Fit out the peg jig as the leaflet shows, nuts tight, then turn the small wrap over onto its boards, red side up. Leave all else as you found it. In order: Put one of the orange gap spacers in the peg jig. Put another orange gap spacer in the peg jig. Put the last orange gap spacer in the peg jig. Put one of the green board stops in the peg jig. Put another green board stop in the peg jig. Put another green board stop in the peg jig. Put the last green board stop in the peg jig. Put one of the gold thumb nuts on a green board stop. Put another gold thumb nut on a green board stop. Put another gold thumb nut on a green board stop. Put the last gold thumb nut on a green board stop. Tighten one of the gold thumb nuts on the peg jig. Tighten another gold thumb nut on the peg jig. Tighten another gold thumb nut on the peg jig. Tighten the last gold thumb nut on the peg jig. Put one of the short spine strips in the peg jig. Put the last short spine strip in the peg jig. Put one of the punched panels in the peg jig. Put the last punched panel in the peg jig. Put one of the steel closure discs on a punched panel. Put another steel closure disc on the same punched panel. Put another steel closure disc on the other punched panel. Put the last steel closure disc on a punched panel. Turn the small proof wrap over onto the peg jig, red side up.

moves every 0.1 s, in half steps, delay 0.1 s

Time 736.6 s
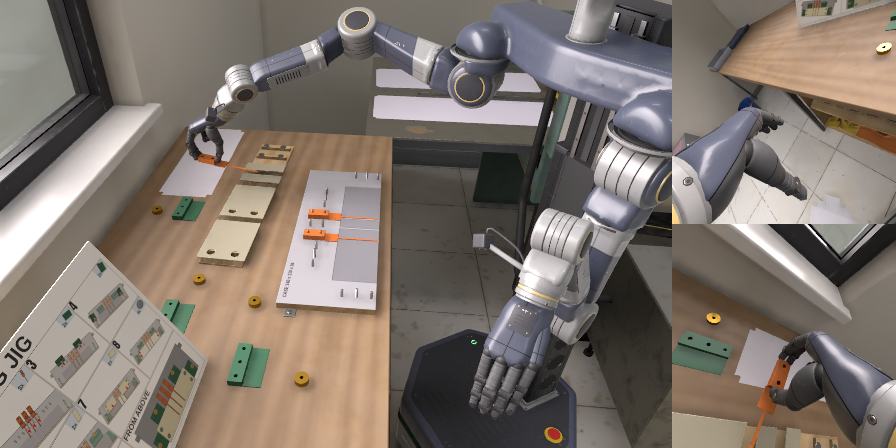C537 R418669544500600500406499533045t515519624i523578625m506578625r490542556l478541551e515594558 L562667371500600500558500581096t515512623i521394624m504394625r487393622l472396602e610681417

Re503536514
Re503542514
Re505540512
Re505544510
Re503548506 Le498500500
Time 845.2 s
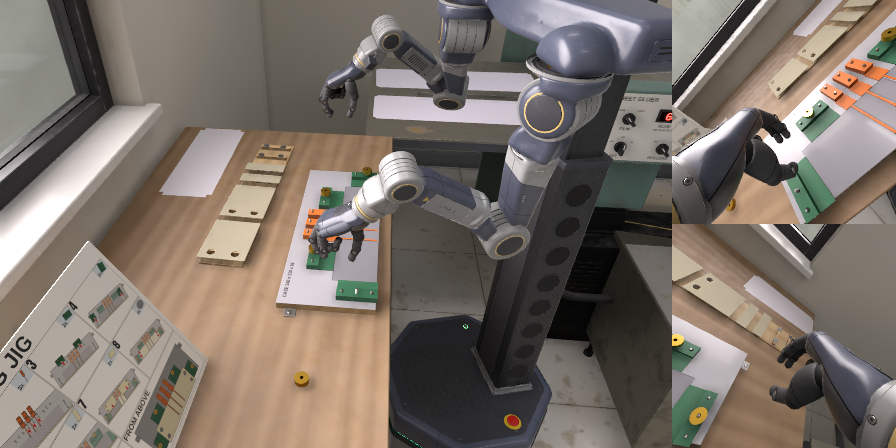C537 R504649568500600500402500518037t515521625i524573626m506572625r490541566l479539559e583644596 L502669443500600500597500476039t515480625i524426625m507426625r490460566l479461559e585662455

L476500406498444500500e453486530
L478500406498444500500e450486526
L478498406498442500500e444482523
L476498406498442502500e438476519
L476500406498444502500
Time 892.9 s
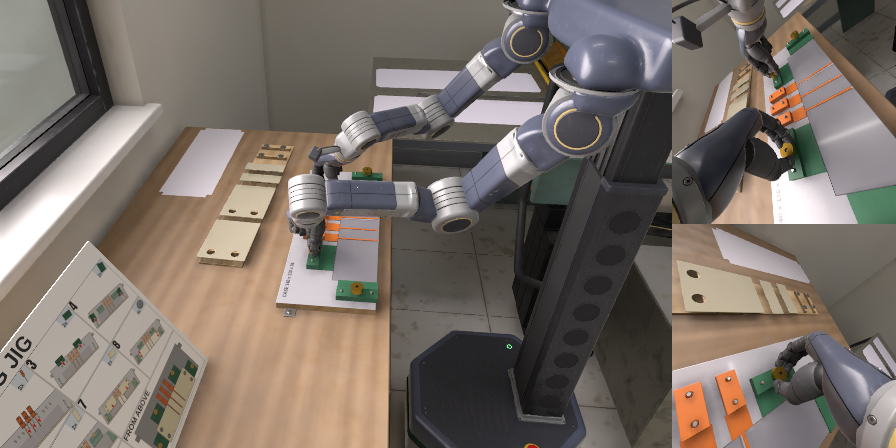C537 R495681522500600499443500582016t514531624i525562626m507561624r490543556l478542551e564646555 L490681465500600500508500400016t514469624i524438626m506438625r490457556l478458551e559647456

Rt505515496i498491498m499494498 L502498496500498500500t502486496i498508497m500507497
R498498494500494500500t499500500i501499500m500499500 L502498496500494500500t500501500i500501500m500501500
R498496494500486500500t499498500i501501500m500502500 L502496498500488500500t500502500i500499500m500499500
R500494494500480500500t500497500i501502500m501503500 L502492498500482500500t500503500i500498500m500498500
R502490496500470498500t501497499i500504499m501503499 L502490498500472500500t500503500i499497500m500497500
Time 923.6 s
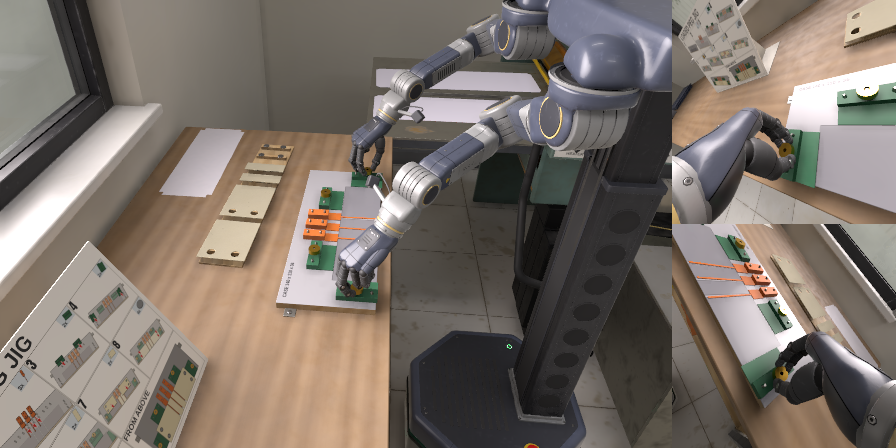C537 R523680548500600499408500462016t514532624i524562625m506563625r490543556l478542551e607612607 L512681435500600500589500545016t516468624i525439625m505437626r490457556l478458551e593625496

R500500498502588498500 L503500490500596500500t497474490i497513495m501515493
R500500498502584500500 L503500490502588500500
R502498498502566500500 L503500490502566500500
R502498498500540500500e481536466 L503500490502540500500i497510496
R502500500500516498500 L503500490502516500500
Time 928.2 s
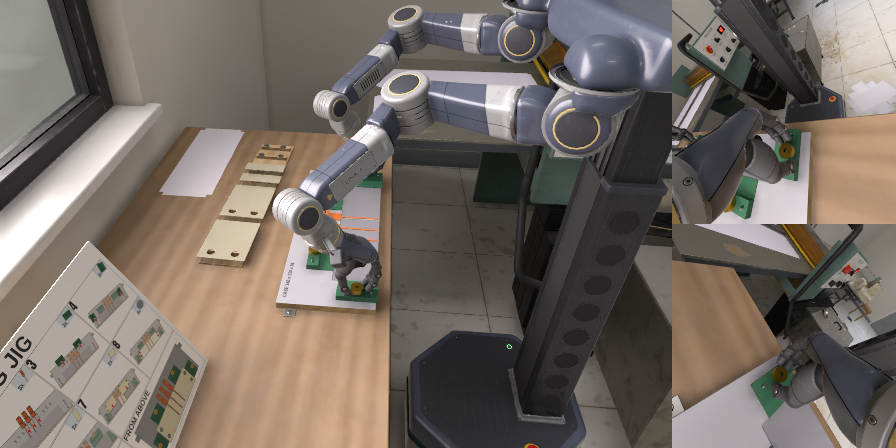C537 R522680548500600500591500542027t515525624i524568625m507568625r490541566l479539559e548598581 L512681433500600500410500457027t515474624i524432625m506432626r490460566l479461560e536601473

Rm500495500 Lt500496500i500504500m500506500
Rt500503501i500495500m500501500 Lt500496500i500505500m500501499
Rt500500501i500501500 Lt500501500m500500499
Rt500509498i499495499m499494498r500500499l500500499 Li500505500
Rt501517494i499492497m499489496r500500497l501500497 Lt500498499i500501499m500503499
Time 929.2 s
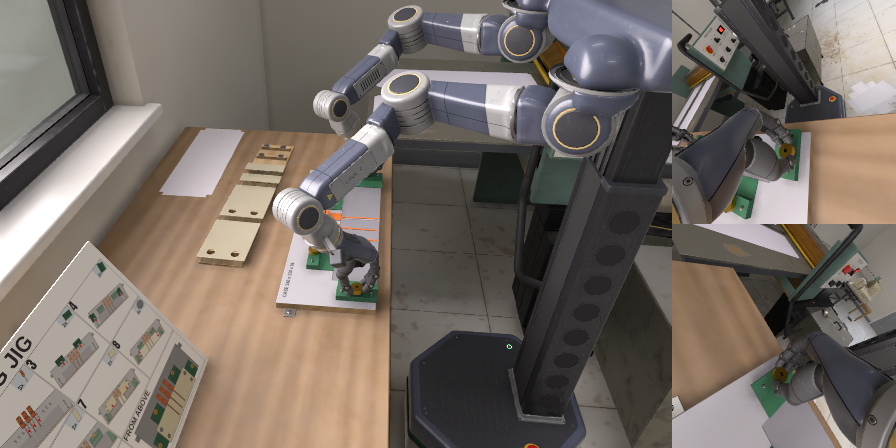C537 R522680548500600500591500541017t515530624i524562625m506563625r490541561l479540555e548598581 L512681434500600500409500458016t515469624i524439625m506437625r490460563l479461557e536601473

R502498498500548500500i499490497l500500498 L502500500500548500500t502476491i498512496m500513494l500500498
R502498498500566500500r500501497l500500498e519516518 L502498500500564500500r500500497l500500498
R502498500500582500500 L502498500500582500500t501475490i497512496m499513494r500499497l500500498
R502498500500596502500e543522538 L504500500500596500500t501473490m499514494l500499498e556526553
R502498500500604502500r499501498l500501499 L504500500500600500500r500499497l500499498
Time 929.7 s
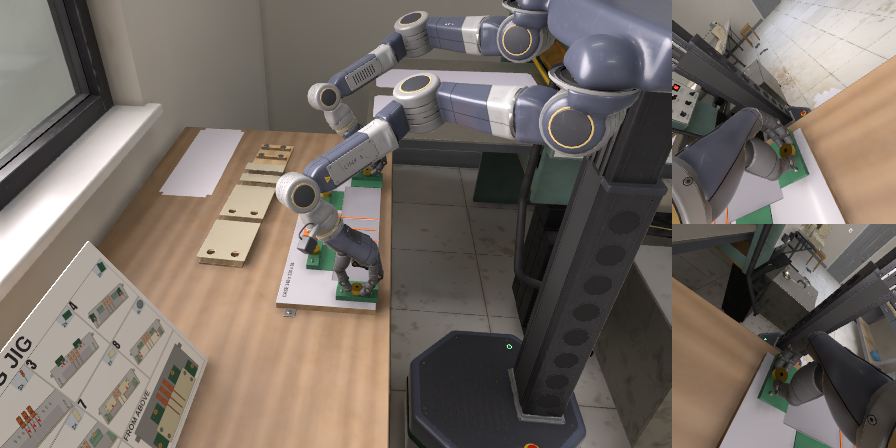C537 R523680548500600501596500472017t514530624i524561625m507563625r490541558l479540552e556604589 L512681434499600500404499527016t516469624i524439625m506437625r490459559l479460554e546605484

R502498500500606500500t503519494i498490497m499488495e568522550 L504500500500602500500i498513495r500499498l500499498e580526557
R502500500500608500500t504522492i497489496m499487494 L504500500500604500500
R502498500500608502500t504525491i497487496m499486494r500501499l500501499e590518550 L506500500500604500500e597524546
R502498500500606502500t504526490i497486495m499485493 L506500500498600500500t500473489r500499499l500499499
R502500500502604500500m499485494e597510536 L506500498498596500500e590514529
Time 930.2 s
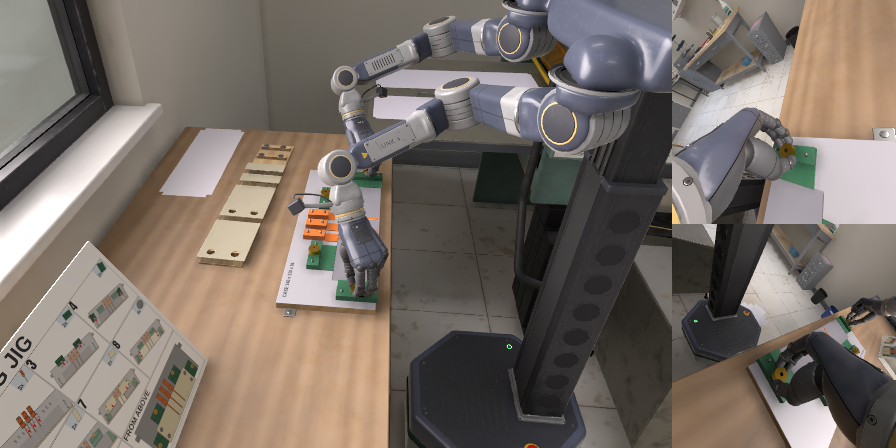C537 R523680548501600500535500406016t515531624i524562625m507563625r490542556l478541551e574608600 L512681434500600501461499592016t516469624i524439625m507437625r490458557l478459552e566611496

R502500500502600500500 L506500498500590500500
R502498500500592502500e579494520 L506500498500580500500
R502498500500580502500 L506500497500570500500
R502500500502568502500 L506500497500562500500
R502500498502558502500e523472510 L506500497500552500500
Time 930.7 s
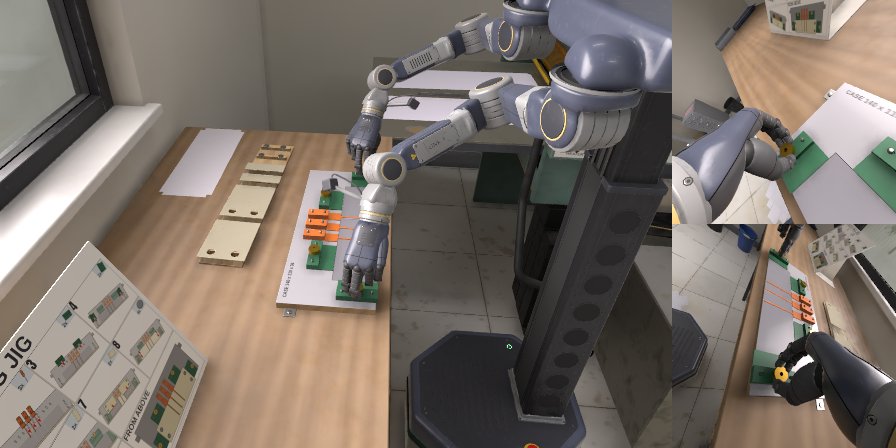C537 R523680548501600499450500413016t515531624i524562625m506562625r490543556l478542551e597608607 L512681434500600500537499593016t516469624i524439625m507437625r490458556l478458551e585613501

R504498500502548500500 L506500497500546500500
R504498500502540500500 L506500497502544500500
R504500498502536500500 L506500495502542500500
R504500498500538500500 L508500495500546500500
R504500498500544500500 L506500495500554500500t499474490r499499500
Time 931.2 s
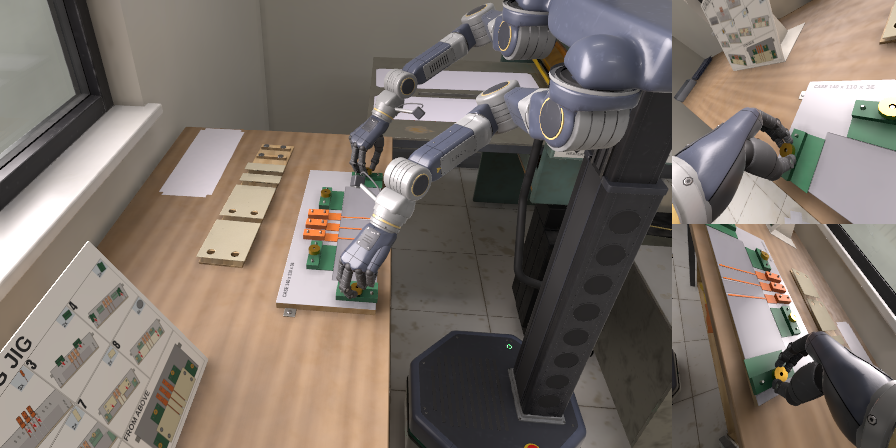C537 R523680548500600499419500442016t516531624i524562625m506562625r490543556l478542551e601603609 L512681434501600500574499567016t516468624i524439625m507437625r490458556l478458551e590615501

R504500498502554498500 L506500495502564500500
R504500498502566498500 L506500495502574500500
R504500498502580500500 L504500494502586500500
R502500498500590500500 L502500494502596500500
R502498498500582500500 L505500492502586500500
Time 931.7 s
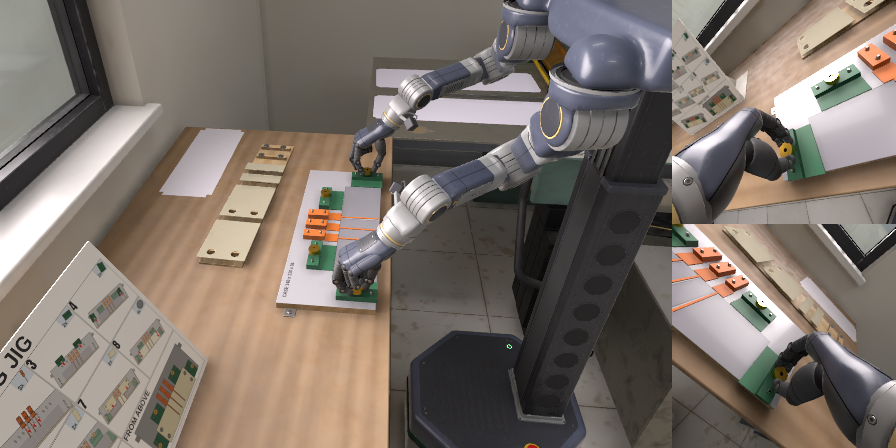C537 R523680548500600499400500501016t516531624i524562625m506562625r490543556l478542551e611627600 L512681434501600499600499502016t515469624i524439625m507436626r489457556l478458551e595640485

R502498498502562498500e474562446 L502500494502564500500i497512496m499515493
R502498498502536498500t503525490 L502500494502536500500
R504498498502514500500
L502500494502502500500
R502498498500500498500
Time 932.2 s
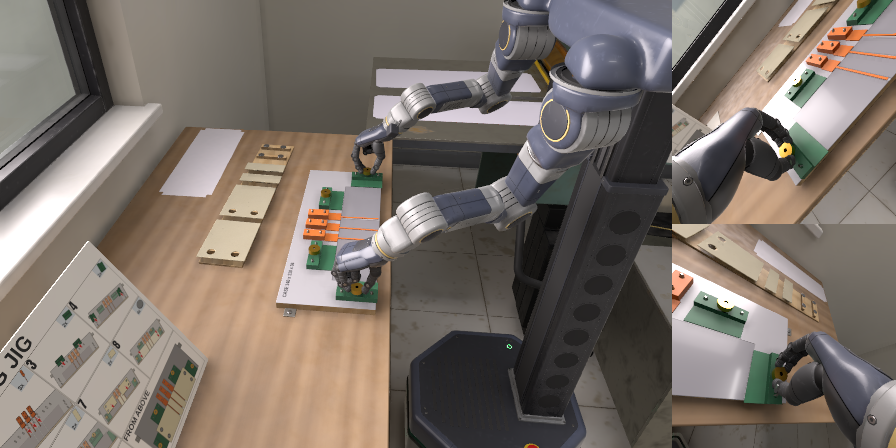C537 R523680548499600500408499540016t516531624i524562625m506562625r490543556l478542551e608642587 L512681434500600499592499461016t515469624i523439625m507437625r489457556l478458551e591653467

hold
Rt502524492m500487494 Lt499475491
R504498498500496500500t501512497i499493498m500493498 L502500494502496500500t499488496i499506498m499507497
R502498498500494500500t500499500i500501500m499500500 L502500494502492500500t500501500i500499500m500500501
R502496498500488500500t500499500i500502500m500502500 L504496494502484500500t500501500i500498500m500498500
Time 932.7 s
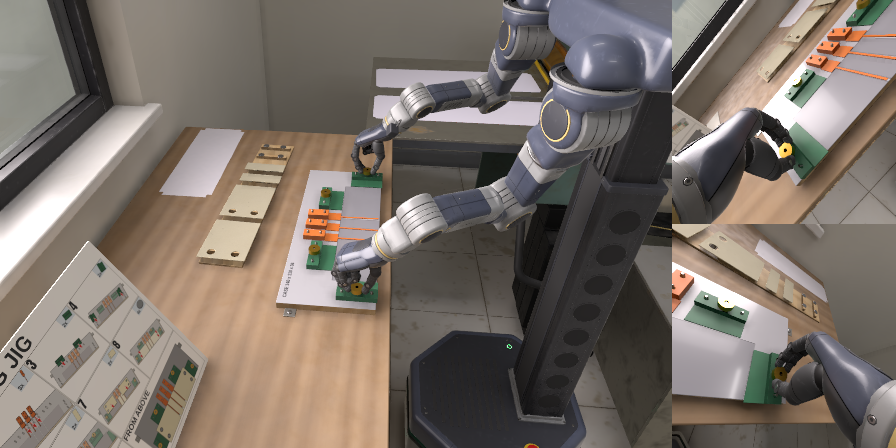C537 R523680548500600499408500538017t516530624i525562626m506562626r490543556l478542551e608642587 L512681434500600500592500462017t515469624i524438625m507436626r489457556l478458551e590653467

R502492498500480500500t500498500i500503500m500503500 L502492494500478500500t500503500i500497500m500497500
R502488498500470500500t500497500i500503500m500504500 L502490496500468500500t500503500i500497500m500497499
R502486498500456500500i500503500 L502488498500456500500t500504500i500498500
R504488498500436500500r500499501l500499501 L502488498500436500500i499498500
R504492498500418500500t499499500i499502500r500497503e498390572 L502490498500412500500
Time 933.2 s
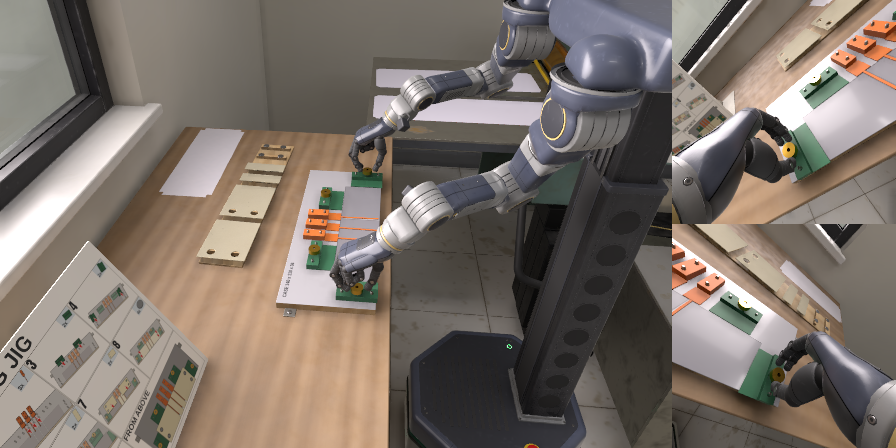C537 R523678548500600500400500501026t516526624i525567626m506567626r490542556l478542551e611630597 L513678433500600500600500500026t515474624i524433626m507432625r489457556l478458551e594645480

R502496500498416500500m501501500r500498506l500499504 L502494500500406500500i500499500r500501502l500501502
R500496500498426500500l501499503 L502498502500412500500r501503504
R500496500498436502500r500500503l501499506 L500500500500418500500m500501500r501503505l501502506
R500498498498444502500r500500502 L498498498498426500500r500501506l501501503
R498498498500450500500r500500502l500499504e474472504 L498498498498432500500r500500504l501502504e470434526
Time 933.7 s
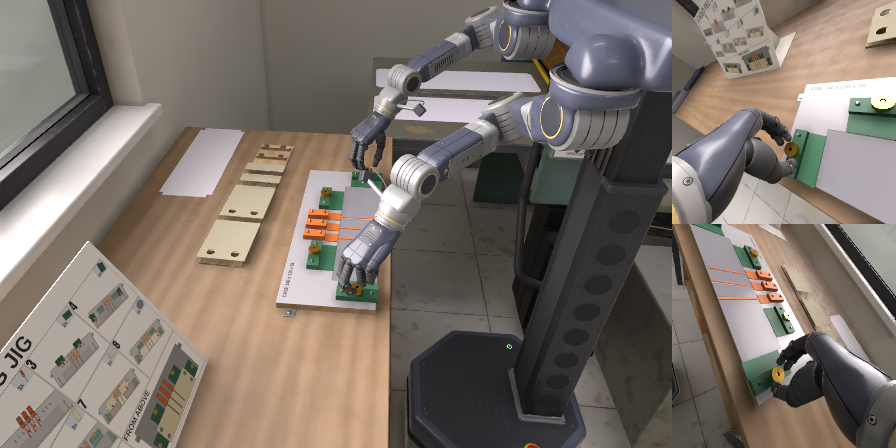C537 R523677548501600500419500442027t515526624i524568626m506568626r490540562l479540556e604605609 L513678434501600501573499568027t515474624i524432626m507432625r490460561l478460555e593620499

R500498498500448500500r500500502l500500502 L500498500500434500500r500499503l501501503
R502498498498440500500r500500502 L500498500500428500500r500500502
R502498498498426500500r500500502l501500501 L500500498500416500500r500500502
R500498498500414500500r500500502e441522485 L498500496498404500500l500500501
R498500496500406500500 L498500494498396500500l500500501
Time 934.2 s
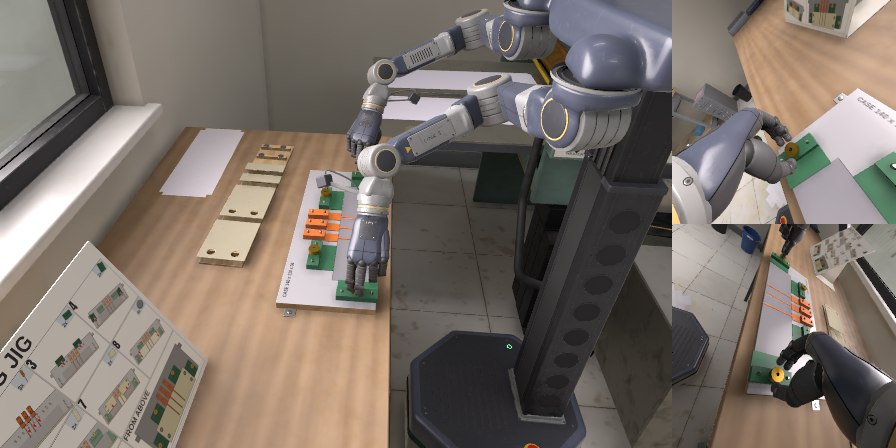C537 R523677549501600500466500406027t515526624i524568626m507568626r490540565l479539559e596606608 L513678435500600501509499600027t515474624i524432626m507432625r490460565l479461559e584611501

R498500496500402500500e410504473 L500500494500394500500e400486470
R502498496500400500500 L502500496502392500500
R502498498500400500500e405488460 L502498498502392500500e394476451
R502500498502402500500 L502500496502392500500
R502498498502402500500e414480451 L502500496502392500500e407472436
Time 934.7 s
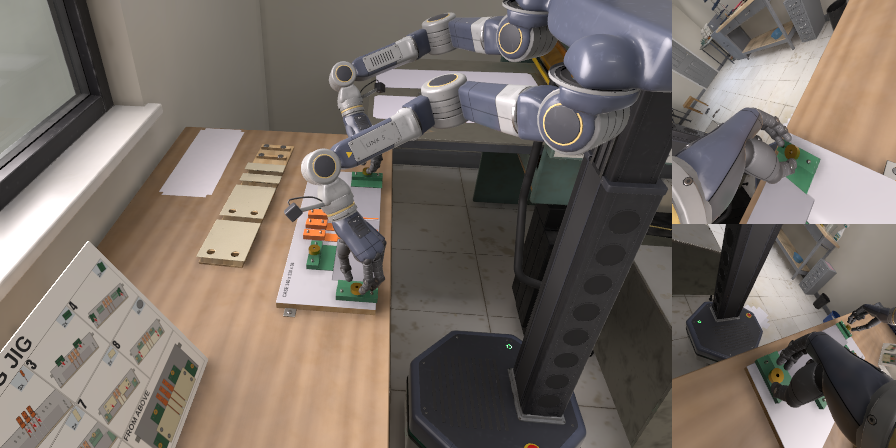C537 R522677548501600500556499417027t515526624i524568626m507568626r490540566l479539560e573606600 L512677434499600499420500559027t515474624i524432626m507432625r490460566l479461559e558608492

R502498498502400500500 L502500498502392500500
R500500498502400500500e432480448 L502502498502398500500e435474438
R502500498500402500500 L502506498502416500500
R502500498500406500500e455480458 L502510498502436502500
R502504498500420502500 L502514500502456502500
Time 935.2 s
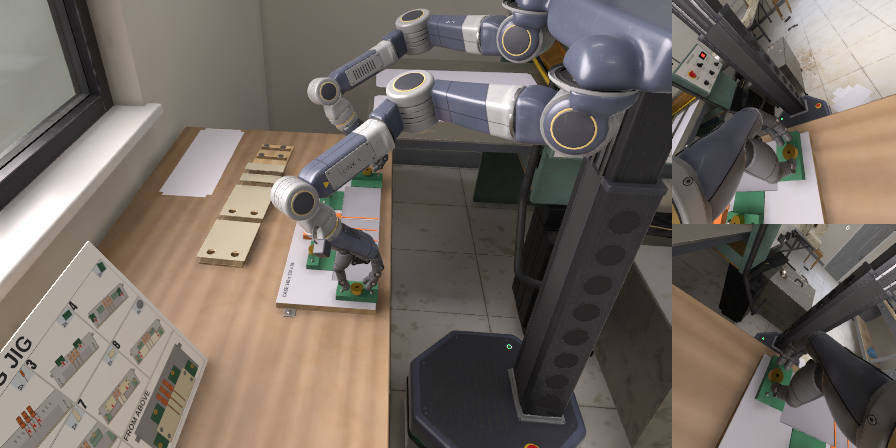C537 R522677548500600500600500498027t515526624i524568626m507568626r490540566l479539560e554601587 L512679434500600499404500473027t515474624i524432626m507432625r490460566l479461559e539601477

R502510498502438500500e476486474 L502514500502474500500
R502514500502458500500
R500512498500476500500
R502508498500490500500
hold
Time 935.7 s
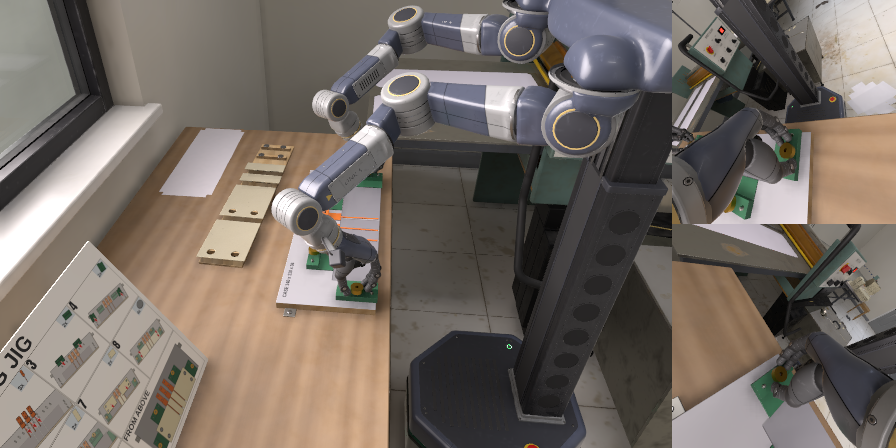C537 R522680548500600500591500542027t515526624i524568626m507568626r490540566l479539560e548599581 L512681434500600500410500457027t515474624i524432626m507432625r490460566l479461559e536601473

hold
Rt500501500i500498500m500497499 Lt500499500i500502500m500502500
Rt500504500i500494500m500494499 Lt500495500i500506500m500505500
Lm500505500
Rt499504500i500494500m500498500 Lt500496500i500506500m500506500
Rt499501500i500499500m500501500 Lt500501500i500506500m499500500
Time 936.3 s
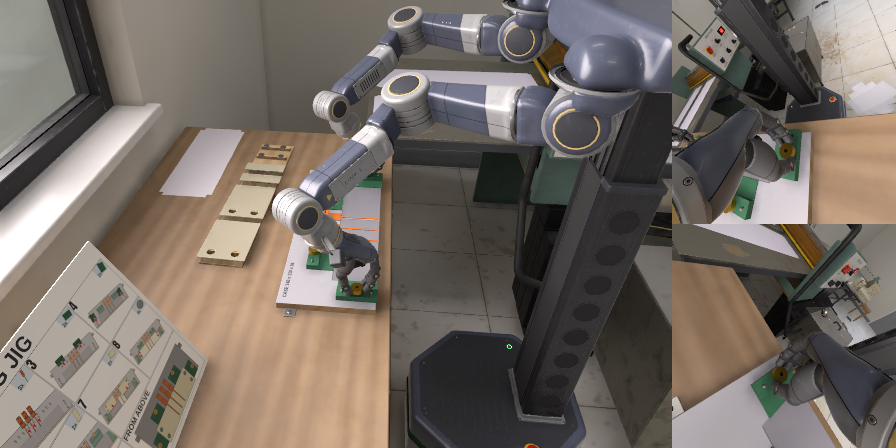C537 R522681548500600501591500542021t516528624i524564626m507564625r490540566l479539560e548599581 L512681434500600500410500457020t515471624i524437626m507435626r490460566l479461559e536601473

Rt500507498i499495498m500496498l500500499 Lt501493498i499504499m499504498
Rt502517495i498491497m499491497r500500497l500500497 Lt502482495i498508497m499509496r500500498l500499498
Rt502516495 Lt503475491i498510495m499512494r500500497l501500497
Rt502517495i499490497m499490497r500500497 Lt502481494i499509497m500510496
R502498498500512500500t502517494m500491496r500500497l501501498 L502498500500512500500t501481494i499510497m500511496r500500497l501499497
R502498498500530500500l501501498 L502498500500528500500i498510497r500500497l501500498
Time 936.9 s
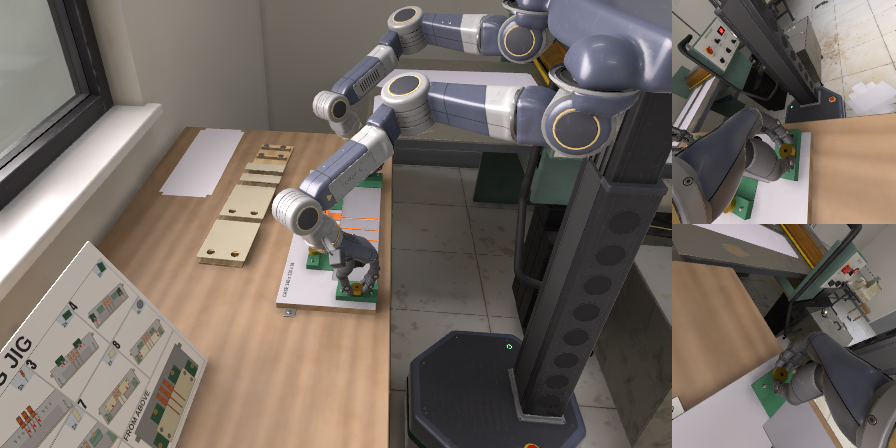C537 R522681548500600501591500542017t515531624i524562626m506563625r490540563l479539557e548599581 L512681434500600500410500457016t515469624i524439625m506437625r490460563l479461557e536601473

R502498500500550500500t502518494m500491496r500500497l501501498e513512513 L502500500500548502500l500500498e516508519
R502498500500566502500r500500497l500500498 L502500500500568502500r500500497l500500498
R502498500500582502500e532518531 L502498500500584500500t501479493i498511496m499512495l500500498e543520542
R502498500500598500500t503519493i497489496m500490496r500501497l500500498 L502500500500596500500t501476491i498512495m499513494r500499497l500499498
R502498500500606500500t503520493l500501498e558524547 L504500500500602500500t501473490i498514495m499514494l500499498e572528556
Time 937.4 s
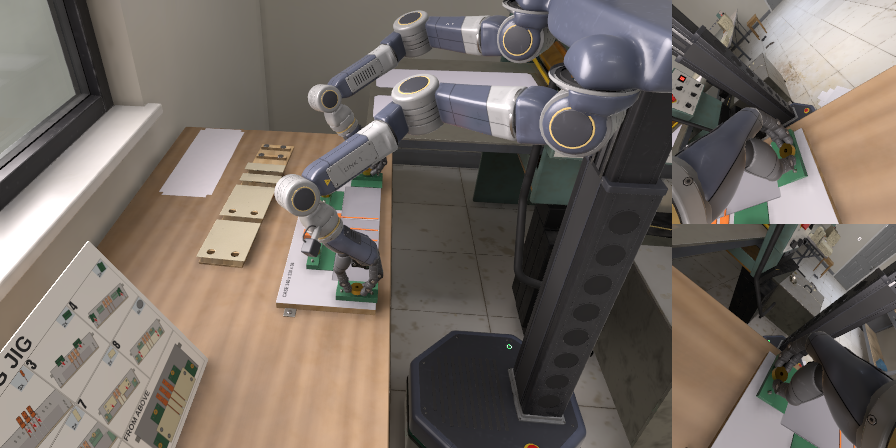C537 R522681548500600501599500490016t515531624i525562625m506563625r490540559l479540554e553603586 L512681434499600500400499509016t516469624i524439626m506437625r490460559l479460553e543605481

R502498500500606502500t503521493i497488496 L504500502500604500500t501473489
R502498500500606502500t503523491i497487495m499488495r500501499l500501499e582518553 L504500500500604500500r499499499l500499499e590526552
R502498500500606500500t504525491i497486495l500501499 L504500500500604500500i497513495r499499499
R502498500500606500500r499501499e597514542 L506500500498600500500e597520538
R502498498500606502500r499501499 L506500500498596500500
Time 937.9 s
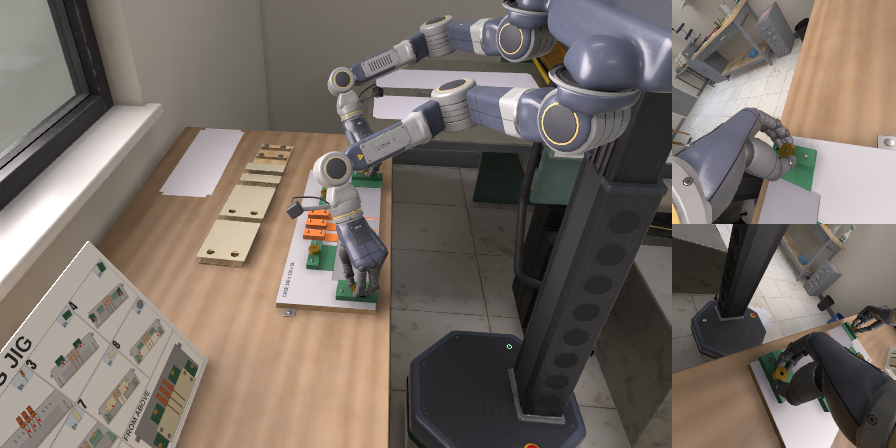C537 R523681548501600501543500410016t515532624i524562625m505563625r490541557l478541551e574609600 L512681434500600501453499588015t517469624i525440625m506437625r490458557l478459551e567612495

R502498498500598502500e592502528 L506500498500588500500t499474490r500499499
R502498498500590502500 L506500498500580500500
R502498498500578500500e557484515 L506500498500570500500e547496512
R502498498500568500500 L506500498500562500500
R502498498500558500500 L506500498500554500500
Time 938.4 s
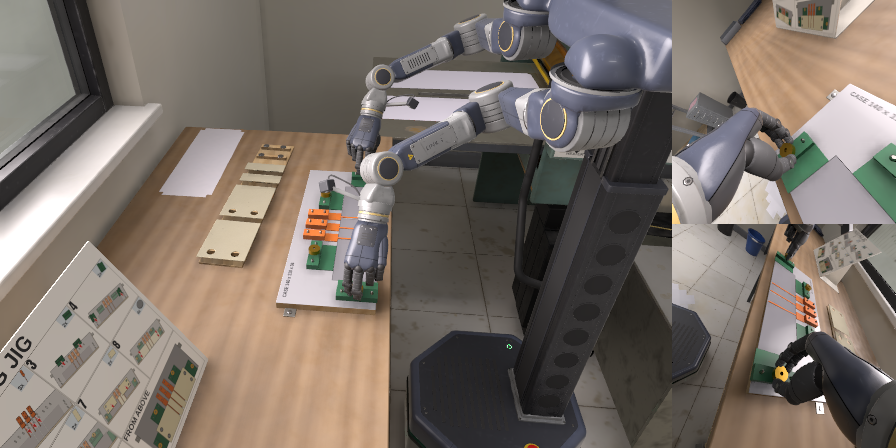C537 R523681548501600500455500411016t516532624i524562625m505563625r490542556l478542551e597608607 L512681434500600500532500595016t517469624i525439626m506437625r490458556l478459551e586614501

R502498498500548500500 L506500497500548500500
R502498500502540500500 L506500497500544500500
R502498498502536500500e502490502 L506500497500544500500
R502498498500540500500 L506500497502548500500
R502498498500546500500t502524490i498485494r500501500 L506500495502554500500t498474490
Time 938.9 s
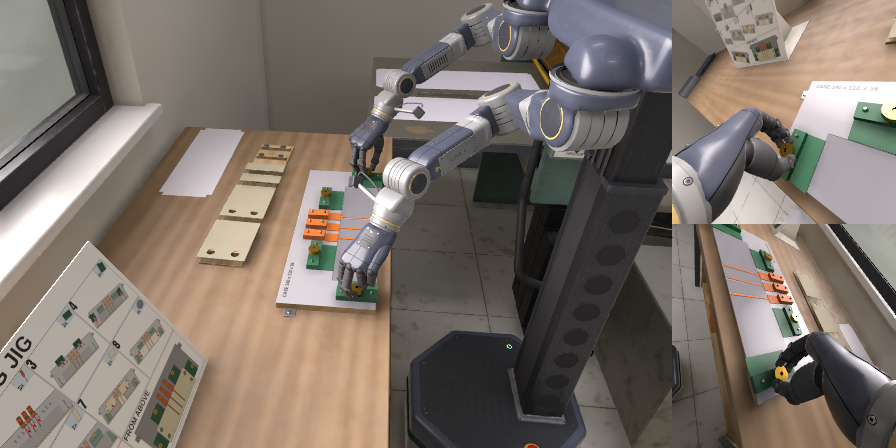C537 R523681548501600500418500442016t516532624i524562625m505562625r490542556l478542551e602605609 L512681434500600500575500566015t516468624i524439625m506437626r490458556l478459551e592620499

R504500498500556500500 L506500495500566500500
R502500498502568500500 L506500495500578500500
R502498498502580500500 L504500494502588500500
R500498498502590500500 L502500494502596500500
R500498498502580500500 L504498494502584500500
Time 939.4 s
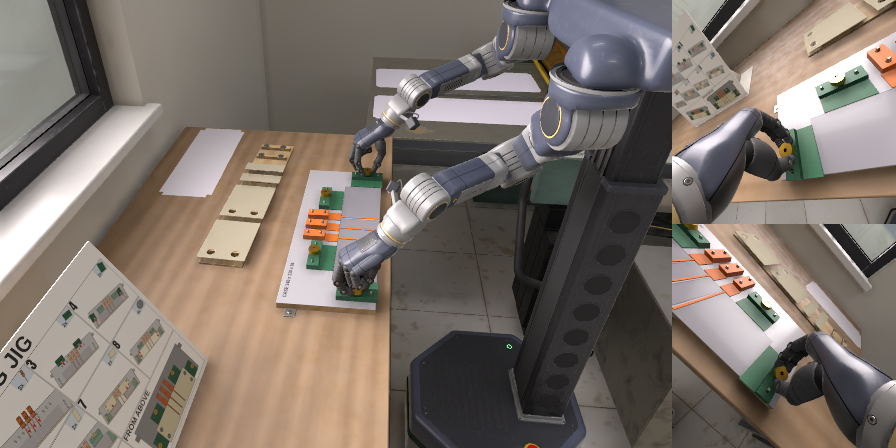C537 R523681548500600499400500503015t514532623i525562625m505562625r490543556l478542551e611634594 L512681434500600500600500500016t515469624i524440625m506437626r490458556l478459551e595648476

R500498498502560500500 L504500494502562500500
R502498500500534500500 L504500494502534500500
R502498500500512500500 L504500494500512500500
Re490498503 L502500494500502500500
hold
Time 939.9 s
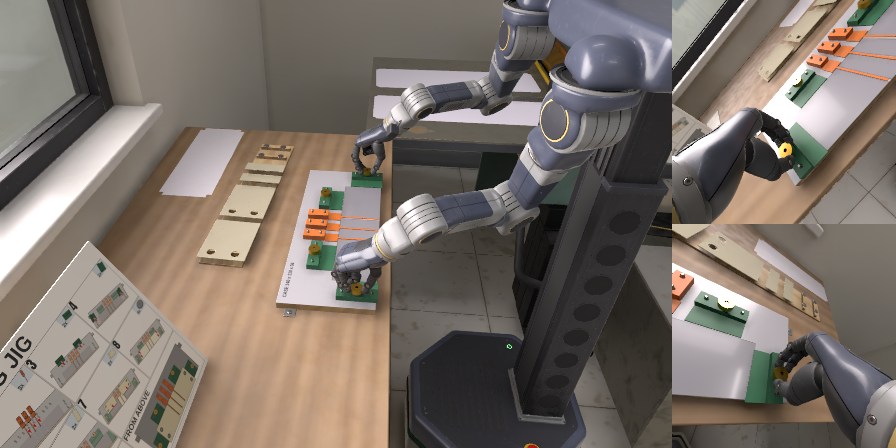C537 R523681548499600499409500540015t514532623i525561625m505562625r490543556l478542551e609643586 L512681434500600500592500461016t514469624i524440625m506436626r490458556l478459551e592654465

hold
R502496500502496500500t504522492i496487495m500490495 L502500494500494500500t500477491i497513495m500514494
R502496500502490500500t502510497i498494498m501495498 L502498494500490500500t500489497i499506498m500506498
R502494500500484500500t500499500i501500500m500501500 L504496494500484500500t500501500i500499500m499500500
R502490498500478500500t499499500i501501500m500502500 L502492494500476500500t500502500i500498500m499498500
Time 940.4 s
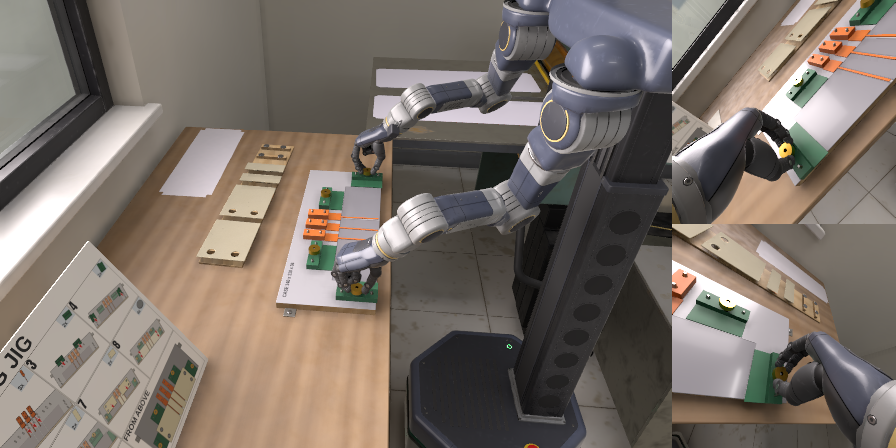C537 R523681548499600500407500537016t515531624i524562625m505562625r490543556l478542551e609642588 L512681434500600500593500463016t514469624i524440625m506436626r490458556l478459551e592654466

R502484498500464500500t499498500i500503500m499503500 L502486494500462500500t500503500i500497500m500498500
R502484498500448500500t499498500i500503500m500503500 L504484496502448500500t500503500i500497500m500497500
R502490498500428500500i500503500 L502488498502426500500t500503500i499496500m500497500r500502502l500501502
R504494498498414498500t500498500i499502500m501502500r500499502l501498502 L502494500500408500500t501502500r500502506l500501503
R502496500498418500500t500498500i499502500r500498506l501497503 L502496500498406498500m501500499r500500505
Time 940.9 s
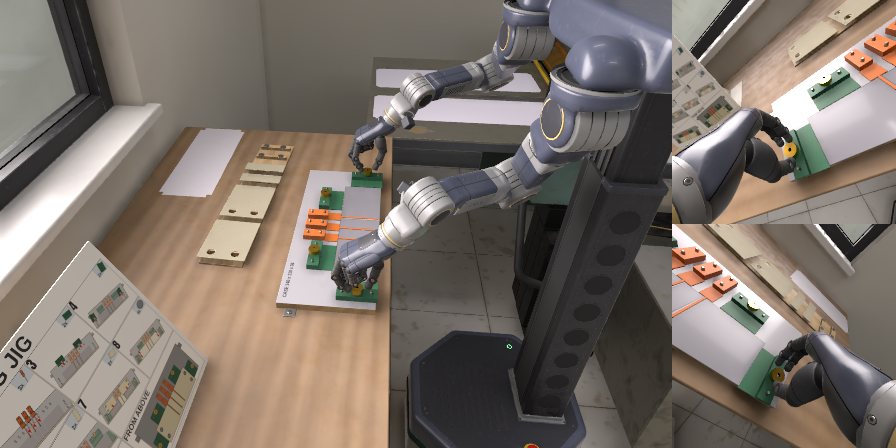C537 R523678548501600500401501486024t514528624i525566625m505566625r490543556l478542551e610621603 L513678434500600501599500516026t514473624i524434626m506432626r490459557l478459552e596639486

R500496500498428502500m501501500r500499504l501498505 L502498500498412498500r500500503l501501505
R500498500498438500500i499501500r500499503l500499503 L500498498498420500500r500500502
R498498498500448500500r500500502l500500502 L498500498498428500500r500500502l501501504
R498498498500448502500l500500502 L498500498500430500500r500500502l500500502
R502498498498444502500r500500502 L500498500500430502500r500500502l500500502
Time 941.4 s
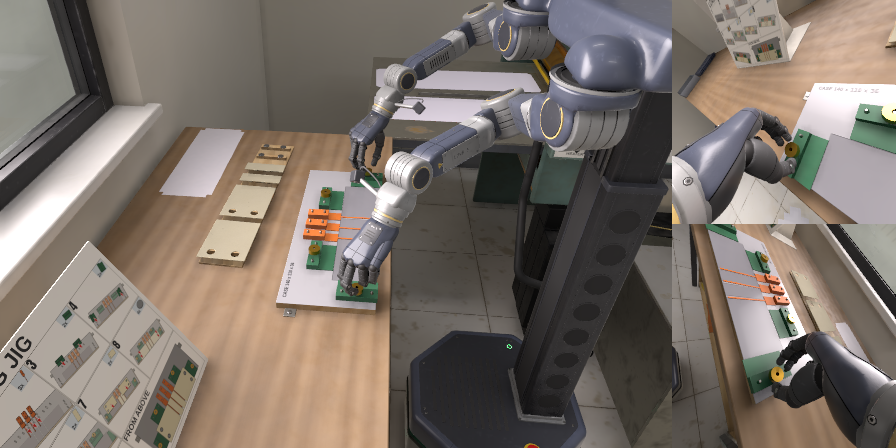C537 R523678548501600500424501435026t514526624i524568625m506567625r490541561l478539556e601602609 L513678434501600501564499577027t515474624i524432626m507432625r490459563l479461558e591616500

R502498498498434500500r500500502 L500498500498420500500r500500502
R502498496500420500500r500500502l500500502e451526486 L500498496498408500500
R500498496500408500500r500500502 L498500494500400500500r500501501
R498500498500404500500e414508477 L498502496500396500500r500501501
R500500496500402500500r500499501l501500501 L500500496500394500500e396480467
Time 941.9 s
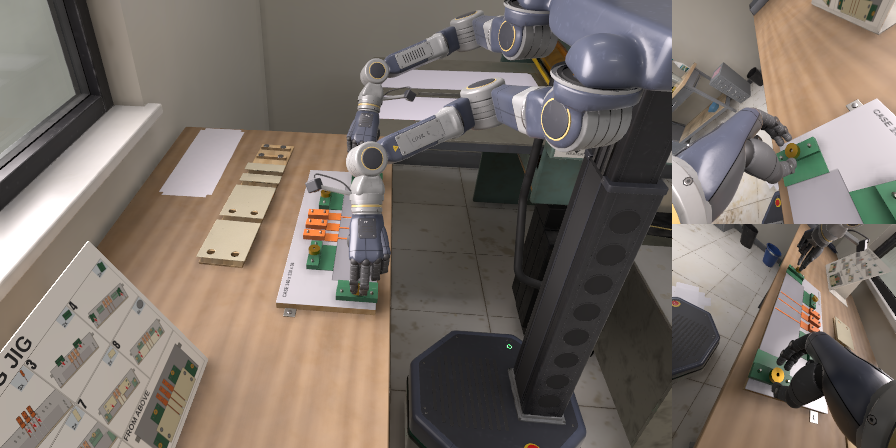C537 R523677549501600500484500401026t514526624i524568625m506567625r490541564l478539558e590607606 L512678434499600501488499599027t515474624i524432626m507432625r490459565l479461560e577613499

R500498498500400500500r500499501 L502498496502392500500
R502498498502400500500e405488456 L502498496502392500500e398472447
R502498498502402500500 L502500496502394500500
R502498498502402500500e418480449 L502500498502394500500e415472437
R502500498502402500500 L504502498502394500500
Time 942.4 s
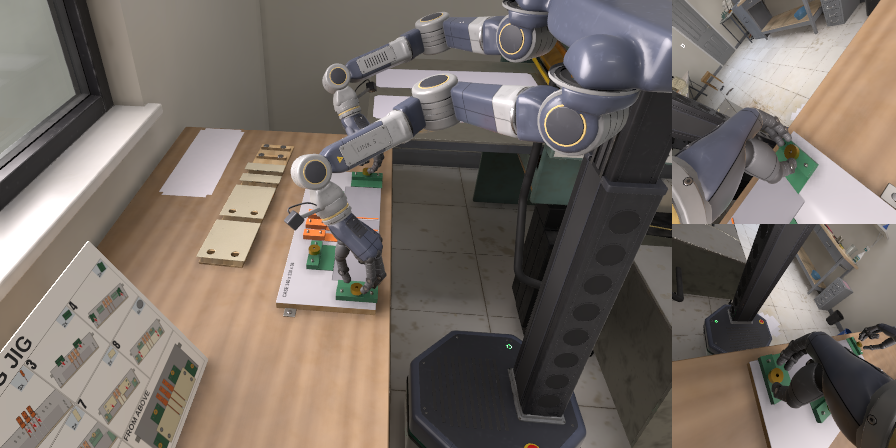C537 R522677548500600500571500430027t514526624i524568625m506567625r490540566l479539559e566605596 L512677434499600499409500541027t515474624i524432626m507432625r490460566l479461560e551607487

R502500498502402500500e438478449 L502504498502408500500e440480443
R502500498500402500500 L502508498502426500500
R502502498500412500500e459480461 L502512498502446502500
R502508498500428500500 L504514498502466502500
R502512500500448500500 L504510500502482500500
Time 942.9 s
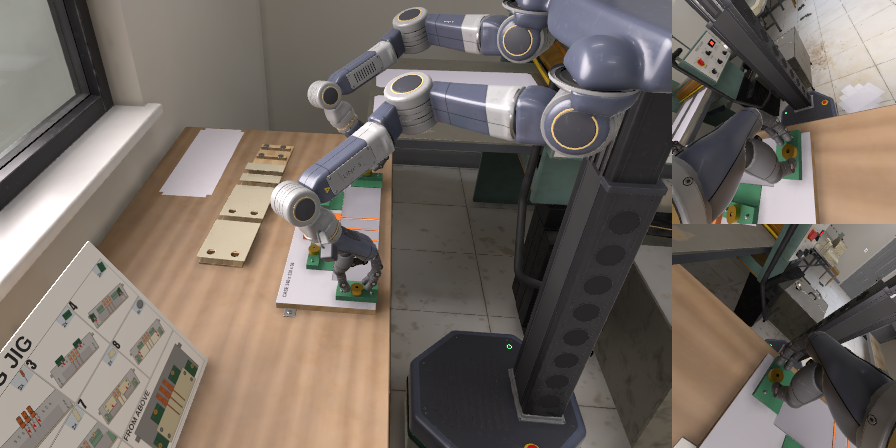C537 R522678548500600500599500514027t514526624i524568625m506567625r490540566l479539559e550599584 L512679434500600499407500464027t515474624i524432626m507432625r490460566l479461560e537602475

R502514500500466500500 L502504500
R502510498502482502500
L502500498
R502500498500500500500
hold
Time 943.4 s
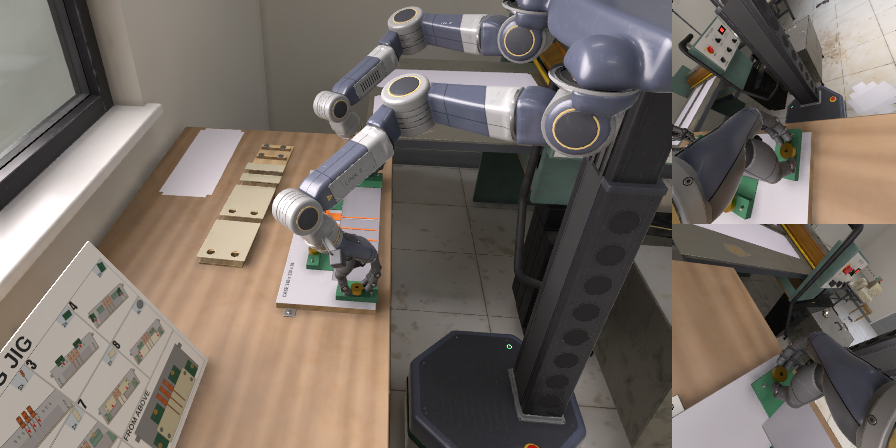C537 R522681548500600501590500543027t514526624i524568625m506567625r490540566l479539559e548599581 L512681434500600500410500457027t515474624i524432626m507432625r490460566l479461560e536602473

Ri500499500m500499500 Lt500499500i500503500m500502500
Rt501504500i500496500m500496500 Lt500496500i500506500m500505500
R502498500 Li500506500
Ri500496500m500496500 Lt500496500i500506499m500505500
Rt500500501i500495500m500501500 Lt500501500i500506500m499500500
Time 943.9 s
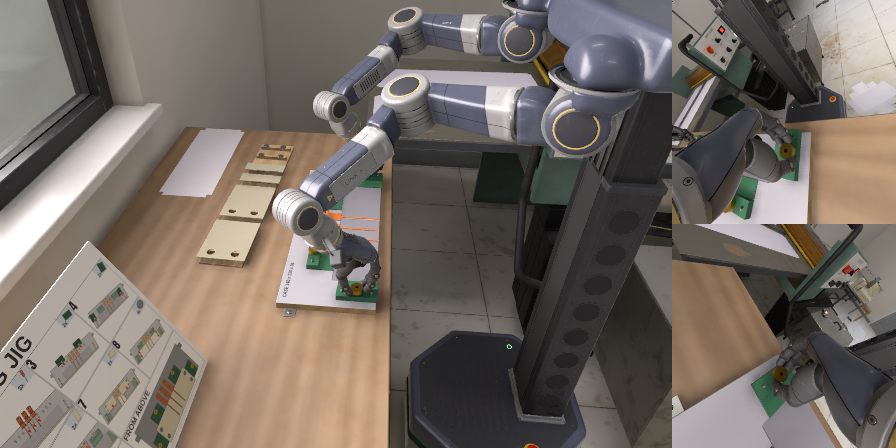C537 R522681548500600500591500542022t515528624i524565625m506565625r490540566l479539559e548599581 L512681434500600500410500457020t515472624i524437626m507435626r490460566l479461560e536602473

Rt500498500i500495500 Lt500498499i500502499m500502499
Rt501507499i499497499m500496499 Lt501487496i499506498m499507497r500500498l500500498
Rt502517495i499493497m500491497r500500497l500500498 Lt502478493i498509496m500511495r500500497
Rt501515496i499494498m500492498l501500497 Lt502480494m499510496l501500497
R502498498500512500500t501513496r500500497 L502498500500512500500i498509497r500500497
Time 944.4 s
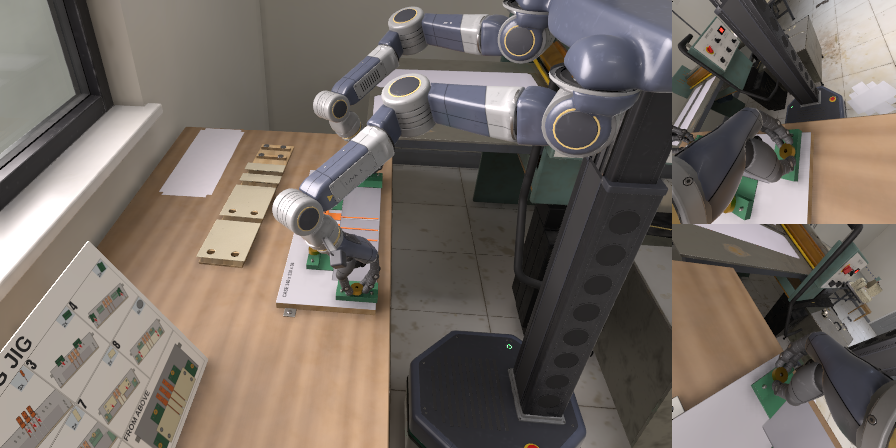C537 R522681548500600500591500542018t515530624i524562625m506564625r490540565l479539559e548599581 L512681434500600500410500457017t515470624i524440625m506436625r490460564l478461558e536602473

R502498498500530500500t501515496i498492498m500492497r500500497l501501497e504504504 L502498500500530500500i498510497m499510496r500500497l501499497e509504511
R502498498500550500500t502517495i498491497m499490496r500500497 L502498500500550500500t501481494
R502498500500568500500t502517494l500500498 L502498500500566502500t501480493i498511496m500510496r500500497l500500498
R502498500500584500500t502518494i498490496r500500497l500500498e532520529 L502500500500582502500t500477491i498512495m500512495l500500498e541520541
R502498500500598502500l500500498 L502500502500596500500t501474490i498514495m500513495r500499497l500500498
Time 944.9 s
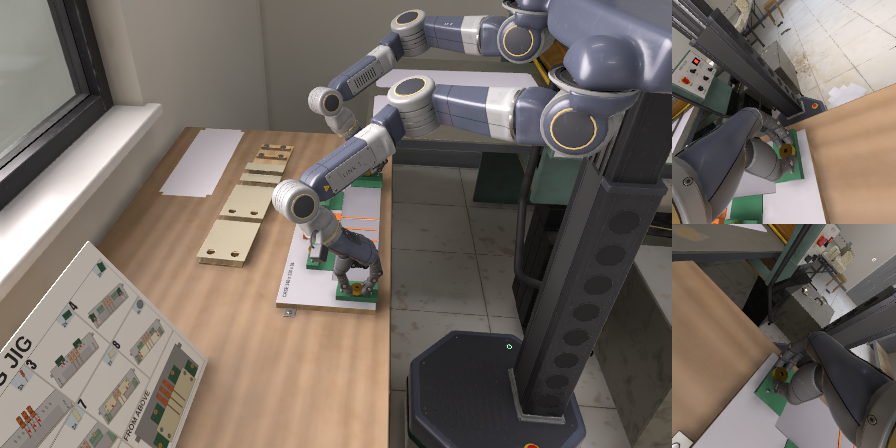C537 R522681548501600501600499498017t515531624i524562625m506563625r490540560l479540555e553603586 L512681434499600500400499500016t516469624i524440625m506437625r490460560l479460554e544606481

R502500500500604502500t502519493r500501497l500501498e558520547 L502498502500602500500l500499498e572526556
R502498500500604500500l500501498 L504500502500602500500t500474490i497513495l500499498
R502498498500606500500t502520493i498489496m500489495e578520551 L504500500500604500500r500499499e590526550
R502498498500606500500t502522492i498488496m500488495r499501499l500501499 L504500500500604500500
R502498498500604500500t502523491i498487495e595516542 L506500502498600500500e597522536
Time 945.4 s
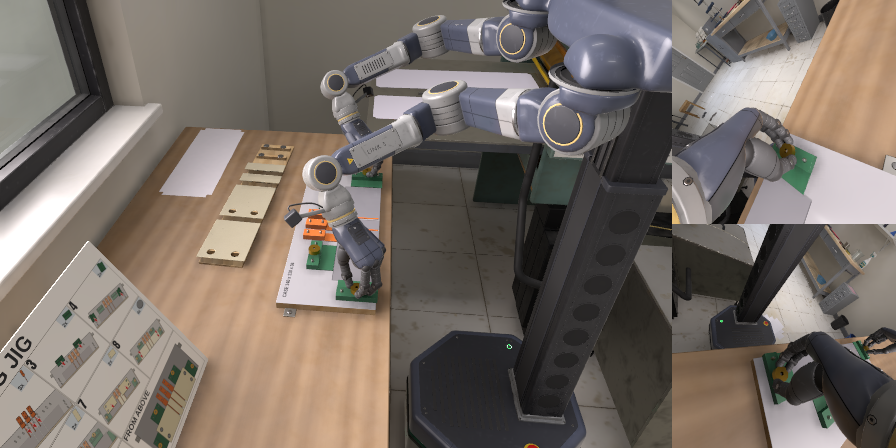C537 R522681548501600500560500420016t515532624i524563625m505563625r490541557l479541552e569607597 L512681434499600501436499577016t517469624i524440625m506437625r490459557l478459552e562611493

R502498498500604502500m500488495r500501499l500501499 L506500500498596500500r499499499l500499499
R502498498500598502500i498487495r500502499e590502527 L506500500500588500500
R502498498500590500500 L506500498500580500500
R502498498500580500500 L506500498500570500500t498476491i498515495m500513494r500499499e547498510
R500498498500570500500 L506500498500562500500
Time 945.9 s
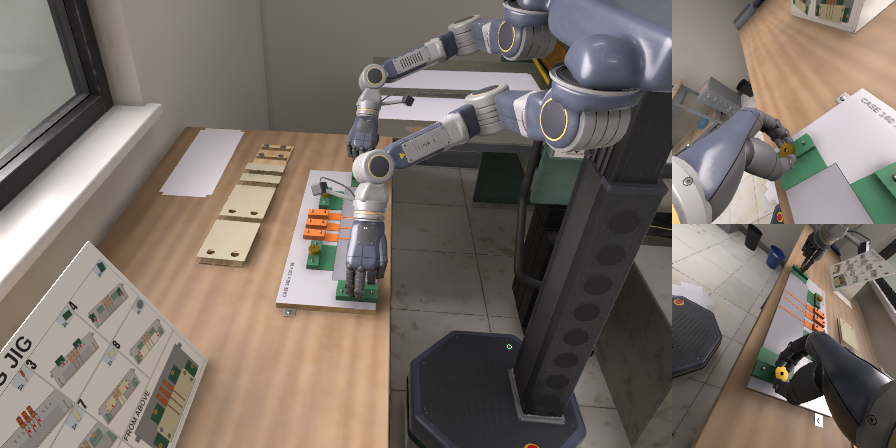C537 R523681548501600500470500405016t515532624i524562625m505563625r490543556l478542551e594609606 L512681434500600500519500598016t517469624i524439625m506437626r490458556l478458551e585616499

R500498498500558500500e521468512 L506500498500554500500
R502498500500548500500 L506500497500548500500
R500498500500542500500 L506500497502546500500
R502498498500538500500 L508500497502544500500
R502498498502540500500e522524498 L508500497500548500500
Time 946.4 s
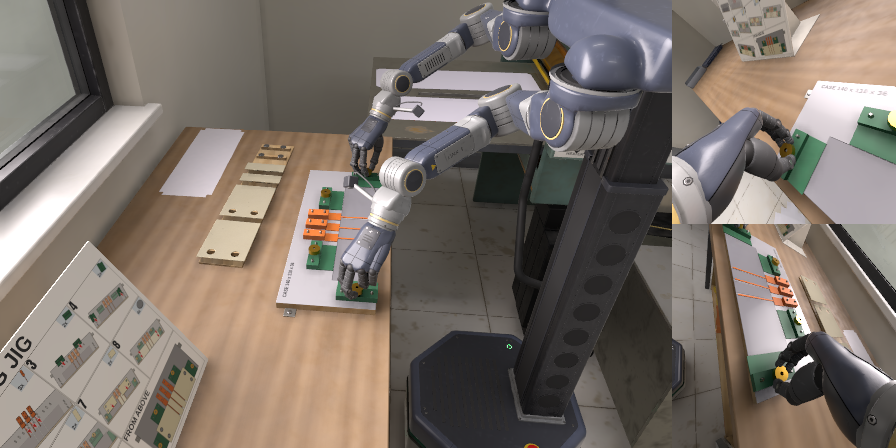C537 R523681548501600499425500434015t515532623i524562625m505562625r490543556l478542551e600602609 L512681434500600500566500575016t515469624i525440625m507436626r490457556l478458551e591617500

R502498498502546500500 L506500497500556500500
R502498498500556500500 L506500495502566500500
R502498498500568500500 L506500495502576500500
R502498498502580500500 L504500494502586500500
R500498498502590500500 L502500494502594500500
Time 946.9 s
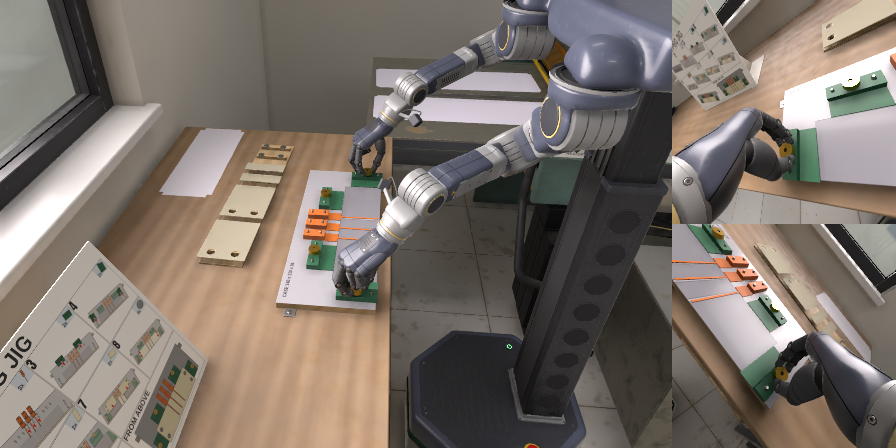C537 R523681548500600499401500485015t514532623i524562625m505563625r490543556l478542551e611628599 L512681434500600500598500518015t515468624i525440625m507436626r490457556l478458551e597643482

R500498498502580500500 L504500494500584500500
R500498500502560500500 L504500494500562500500t502475490i496512495
R502498500502534500500 L504500494502534500500
R502498500502512500500 L504500494502512500500
hold
